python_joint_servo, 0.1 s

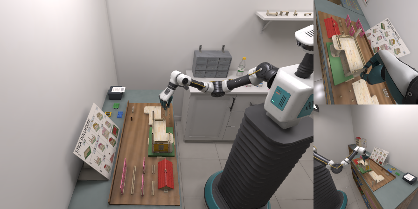R joints 29 38 90 52 -84 -21, 541 -408 232, 2 0 -100, 91 40 2, 1, tips 15 35 125, 16 58 126, 6 45 65, -10 42 57, -22 41 52. Torso joints 457. Base. Camera 954 560 1119, -26 -73 -63, -94 33 0
arm.servo_j([0.504, 0.655, 1.577, 0.899, -1.461, -0.365])
arm.gripper.move(0.001)
arm.move_thumb(0.015, 0.035, 0.125)
arm.move_index(0.016, 0.058, 0.126)
arm.move_middle(0.006, 0.045, 0.065)
arm.move_ring(-0.010, 0.042, 0.057)
arm.move_little(-0.022, 0.041, 0.052)
torso.move(0.457)
base.move(0.000, 0.000, 0.000)

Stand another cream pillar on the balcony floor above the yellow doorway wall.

arm.servo_j([0.592, 0.545, 1.552, 0.885, -1.567, -0.493])
arm.gripper.move(0.000)
arm.move_thumb(0.016, 0.043, 0.122)
arm.move_index(0.017, 0.050, 0.124)
arm.move_ring(-0.010, 0.042, 0.058)
arm.move_little(-0.021, 0.041, 0.052)
